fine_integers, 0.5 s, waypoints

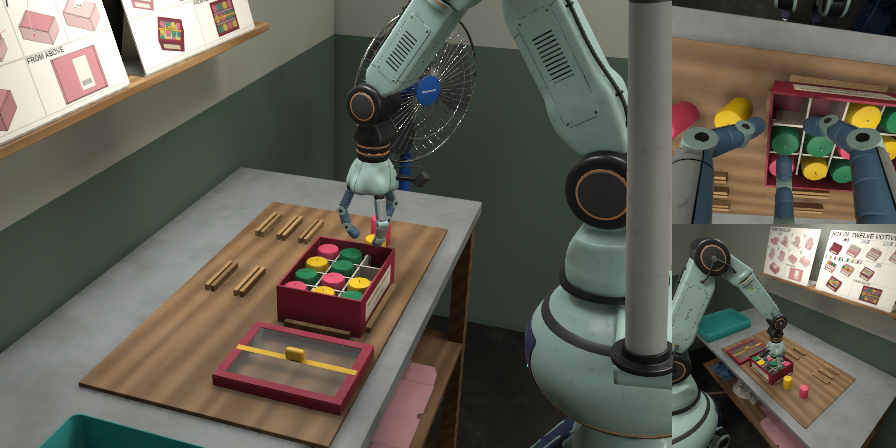R 378 -83 118, -1 1 -100, 40 92 1, 45, tips 0 -30 146, 26 15 146, -26 15 146. Base. Camera -11 1183 776, 31 -85 -44, -94 -34 0
37786,-8324,11766,-6442,-30651,-147,4478,0,-3036,14631,2647,1529,14632,-2617,1513,14606,0,0,0

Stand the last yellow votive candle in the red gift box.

38698,-15413,10316,-5528,-30879,-21,4487,0,-2993,14626,2589,1552,14623,-2623,1528,14600,0,0,0
